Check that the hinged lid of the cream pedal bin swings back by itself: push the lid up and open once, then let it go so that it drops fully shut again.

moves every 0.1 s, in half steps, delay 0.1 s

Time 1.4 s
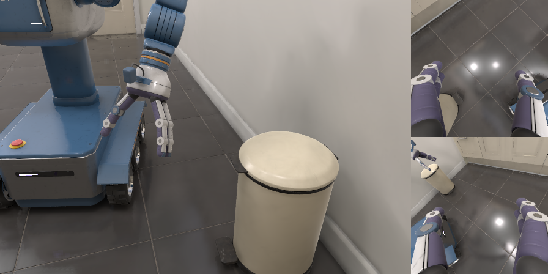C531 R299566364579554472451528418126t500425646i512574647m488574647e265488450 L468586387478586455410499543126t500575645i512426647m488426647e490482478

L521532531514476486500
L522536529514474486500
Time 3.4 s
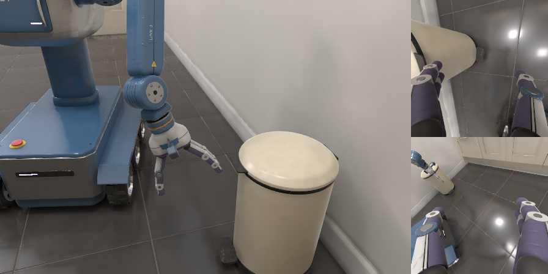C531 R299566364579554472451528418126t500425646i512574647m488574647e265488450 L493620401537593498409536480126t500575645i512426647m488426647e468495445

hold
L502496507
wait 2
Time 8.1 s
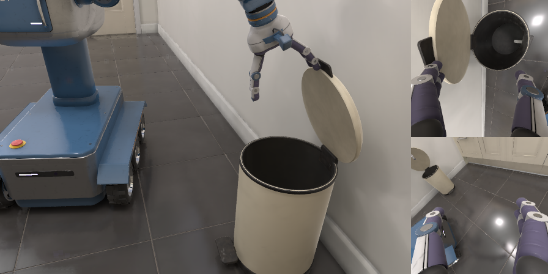C531 R299566365579554472451528418126t500425646i512574647m488574647e265488450 L546564420542589515413545480126t500575646i512426647m488426647e497488488

L482474503
L470462498499500502500
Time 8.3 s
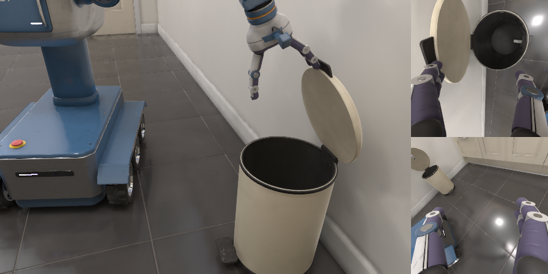C531 R299566365579554472451528418126t500425646i512574647m488574647e265488450 L545562420542589515413545481126t500575646i512426647m488426647e497487488

L458456494
L450460492499500504500
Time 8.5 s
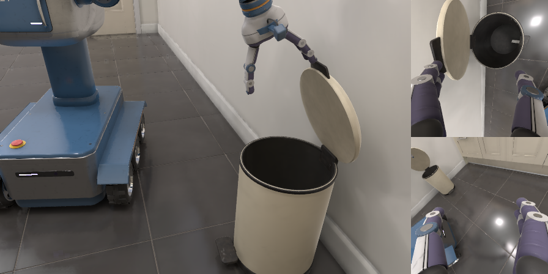C531 R299566365579554472451528418126t500425646i512574647m488574647e265488450 L539556418542590514412544480126t500575646i512426647m488426647e495484488

L444466489
L442472488499500504500
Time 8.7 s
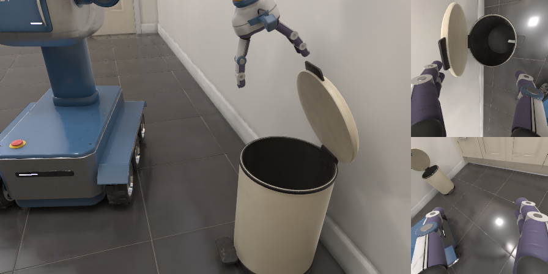C531 R299566365579554472451528418126t500425646i512574647m488574647e265488450 L533553416541590514412543480126t500575646i512426647m488426647e492480487

L441478487499498504500
L439486485499500504500
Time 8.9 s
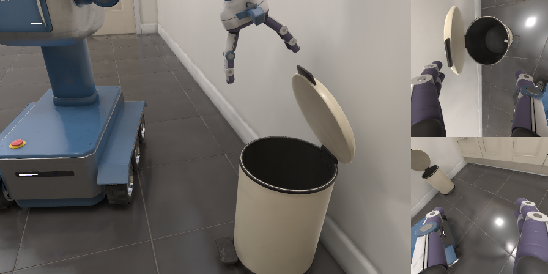C531 R299566365579554472451528418126t500425646i512574647m488574647e265488450 L528551414540591514411542480126t500575646i512426647m488426647e489477486

L441492487499500504500
L445496488499500504500
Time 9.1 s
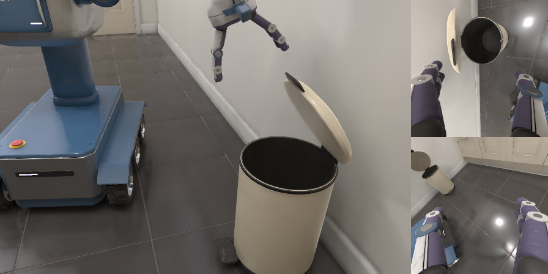C531 R299566364579554472451528418126t500425646i512574647m488574647e265488450 L522551412539591513411541480126t500575646i512426647m488426647e486473484

L452496489
L457498490497500503500
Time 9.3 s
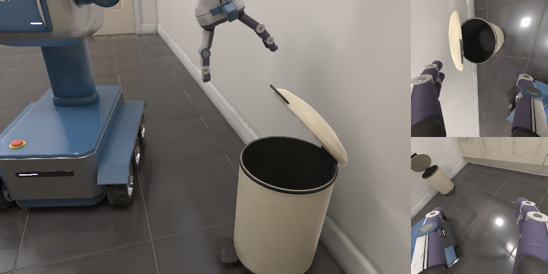C531 R299566365579554472451528418126t500425646i512574647m488574647e265488450 L516550410538591513411540480126t500575646i512426647m488426647e483471482

L459500489
L462502492499500504500
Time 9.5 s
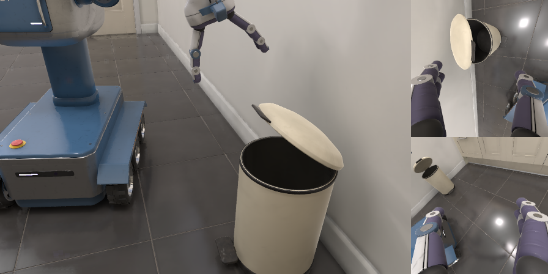C531 R299566365579554472451528418126t500425646i512574647m488574647e265488450 L511551408537592513410539480126t500575646i512426647m488426647e480469480

L464502493
L473502495
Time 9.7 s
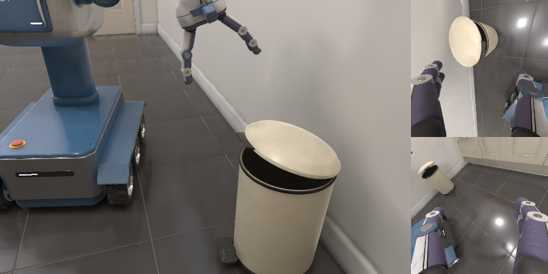C531 R299566364579554472451528418126t500425646i512574647m488574647e265488450 L508551407536592513410538480126t500575646i512426647m488426647e478468478

L481500497
L490500499499500502500
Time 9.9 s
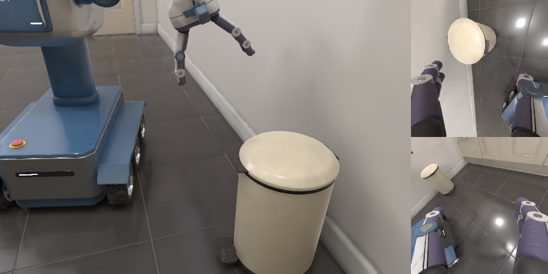C531 R299566364579554472451528418126t500425646i512574647m488574647e265488450 L505551406536592512410538480126t500575646i512426647m488426647e476467477

hold
L500498506
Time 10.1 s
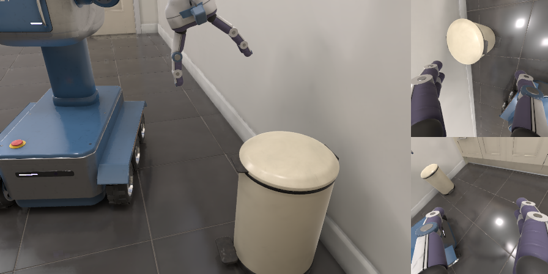C531 R299566365579554472451528418126t500425646i512574647m488574647e265488450 L505551406536593512410538480126t500575646i512426647m488426647e476467477

hold
hold
hold
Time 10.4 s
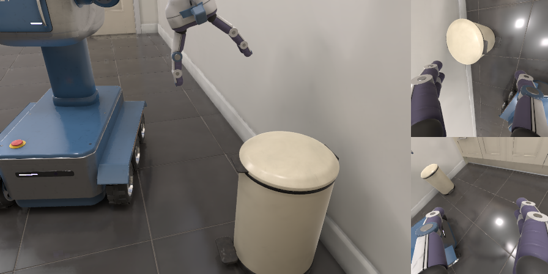C531 R299566365579554472451528418126t500425646i512574647m488574647e265488450 L505551406536593512410538480126t500575646i512426647m488426647e476467477

hold
L502498507
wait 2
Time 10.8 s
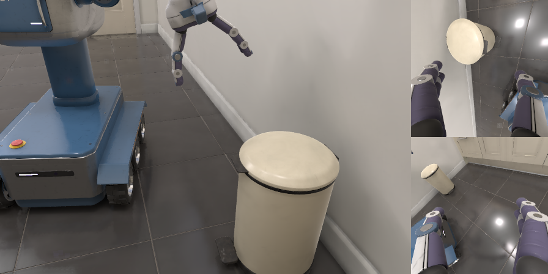C531 R299566365579554472451528418126t500425646i512574647m488574647e265488450 L505551406536593512410537480126t500575646i512426647m488426647e476467478

hold
hold
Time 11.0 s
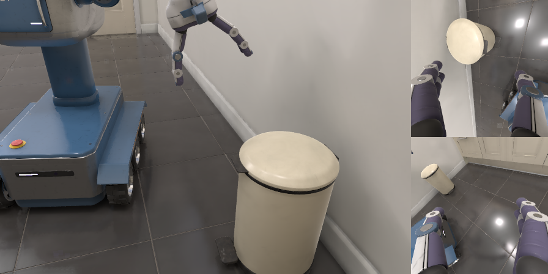C531 R299566365579554472451528418126t500425646i512574647m488574647e265488450 L505551406536593512410538480126t500575646i512426647m488426647e476467478

hold
hold
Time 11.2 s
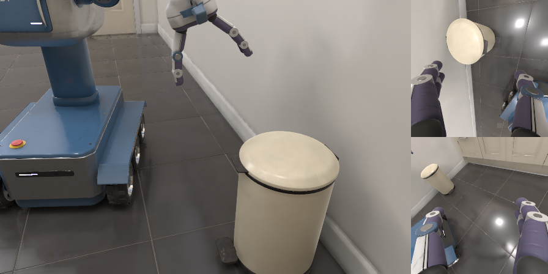C531 R299566365579554472451528418126t500425646i512574647m488574647e265488450 L505551406536593512410538480126t500575646i512426647m488426647e476467478

hold
hold
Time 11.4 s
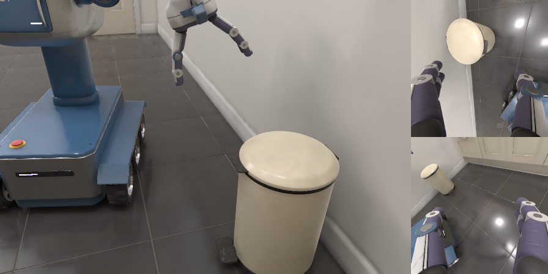C531 R299566365579554472451528418126t500425646i512574647m488574647e265488450 L505551406536593512410538480126t500575646i512426647m488426647e476467478

hold
hold
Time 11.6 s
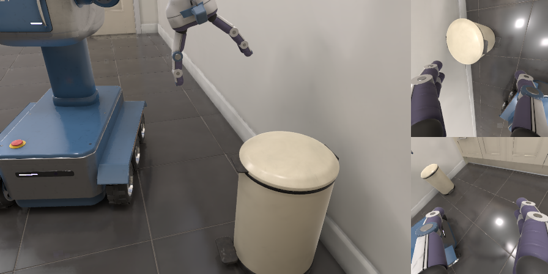C531 R299566365579554472451528418126t500425646i512574647m488574647e265488450 L505551406536593512410538480126t500575646i512426647m488426647e476467478

done
